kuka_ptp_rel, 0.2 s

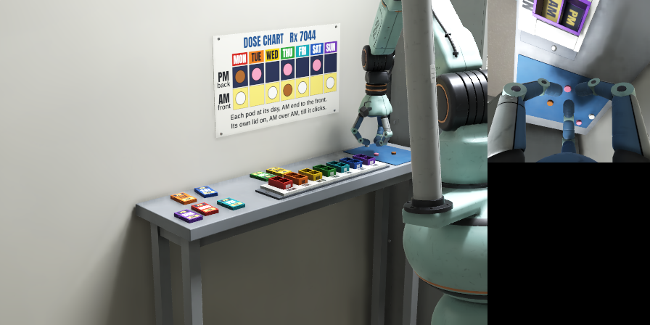R joints 30 38 92 6 44 -25, 458 -278 890, 0 0 -100, 99 -16 0, 23, tips 0 -19 132, 17 10 133, -17 10 132. Torso joints 280. Base. Camera -861 1261 1416, 75 -60 -28, -63 -78 -2

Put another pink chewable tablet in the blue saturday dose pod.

PTP_REL {A1 0.85, A2 1.69, A3 -2.08, A4 0.10, A5 0.45, A6 -0.89}
GRIP(22.7)
